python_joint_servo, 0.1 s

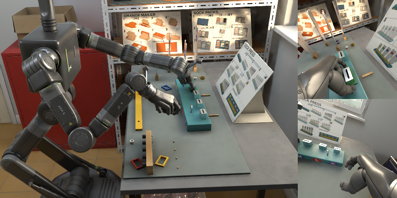R joints 33 26 -21 114 28 -88 47, 517 -162 133, 8 33 -94, 99 -15 4, 46, tips 15 16 124, 23 77 125, 6 77 126, -10 40 66, -21 39 60. L joints 66 8 -60 51 12 -100 133, 657 199 64, 39 3 -92, 8 -100 0, 37, tips 15 -10 124, 15 -79 125, 6 -45 63, -11 -43 56, -22 -42 51. Torso joints 294. Base. Camera 521 -1270 807, -6 87 -48, 100 5 -4
right.servo_j([0.583, 0.452, -0.364, 1.988, 0.490, -1.542, 0.814])
right.gripper.move(0.046)
right.move_thumb(0.015, 0.016, 0.124)
right.move_index(0.023, 0.077, 0.125)
right.move_middle(0.006, 0.077, 0.126)
right.move_ring(-0.010, 0.040, 0.066)
right.move_little(-0.021, 0.039, 0.060)
left.servo_j([1.154, 0.139, -1.039, 0.898, 0.203, -1.753, 2.322])
left.gripper.move(0.037)
left.move_thumb(0.015, -0.010, 0.124)
left.move_index(0.015, -0.079, 0.125)
left.move_middle(0.006, -0.045, 0.063)
left.move_ring(-0.011, -0.043, 0.056)
left.move_little(-0.022, -0.042, 0.051)
torso.move(0.294)
base.move(0.000, 0.000, 0.000)

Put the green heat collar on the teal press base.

left.servo_j([1.156, 0.140, -1.038, 0.900, 0.203, -1.756, 2.321])
left.gripper.move(0.039)
left.move_thumb(0.015, -0.009, 0.124)
left.move_index(0.015, -0.080, 0.125)
left.move_ring(-0.011, -0.043, 0.055)
left.move_little(-0.021, -0.041, 0.051)
